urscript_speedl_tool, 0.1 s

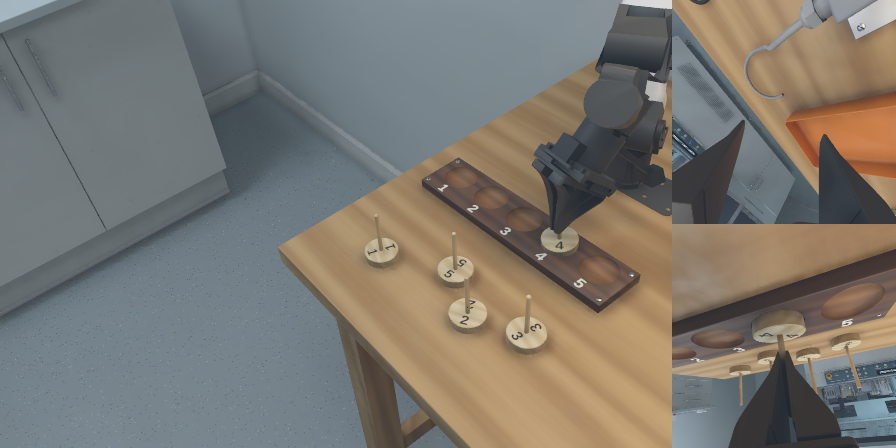R 204 671 664, -59 75 -30, 44 0 -90, 5. L 467 592 164, -48 83 -28, 88 42 -24, 75. Camera 724, -10 68 73, 99 15 0

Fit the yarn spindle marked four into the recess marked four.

speedl(in_tool([0.012, 0.000, -0.003, 0.00, -0.26, 0.02]), a=5) # right
rq_move(255) # right
speedl(in_tool([0.000, 0.000, 0.000, 0.00, 0.00, 0.00]), a=5) # left
rq_move(0) # left
